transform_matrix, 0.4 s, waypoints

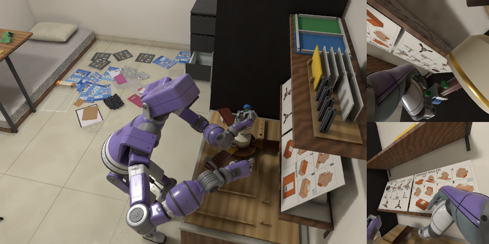R 523 -154 1185, 18 81 -56, 91 7 40, 32, tips 15 15 124, 15 79 126, 6 43 74, -10 40 66. L 516 250 1119, -4 94 34, -96 5 -26, 12, tips 17 -28 106, 17 -66 108, 7 -44 72, -10 -41 64. Base. Camera 454 -946 2181, -17 69 -71, 97 23 -1
right matrix: -0.363 0.914 0.179 0.523 0.583 0.073 0.809 -0.154 0.727 0.398 -0.560 1.185; gripper: 0.032; thumb: 0.015 0.015 0.124; index: 0.015 0.079 0.126; middle: 0.006 0.043 0.074; ring: -0.010 0.040 0.066
left matrix: 0.264 -0.964 -0.045 0.516 0.335 0.048 0.941 0.250 -0.904 -0.263 0.336 1.119; gripper: 0.012; thumb: 0.017 -0.028 0.106; index: 0.017 -0.066 0.108; middle: 0.007 -0.044 0.072; ring: -0.010 -0.041 0.064
base: 0.000 0.000 0.000

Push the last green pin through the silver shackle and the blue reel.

right matrix: -0.363 0.914 0.179 0.523 0.584 0.073 0.809 -0.154 0.727 0.398 -0.560 1.184; thumb: 0.015 0.014 0.124; middle: 0.006 0.043 0.073; ring: -0.010 0.040 0.065
left matrix: 0.258 -0.965 -0.056 0.516 0.331 0.033 0.943 0.245 -0.908 -0.262 0.328 1.119; middle: 0.006 -0.044 0.074; ring: -0.010 -0.040 0.066
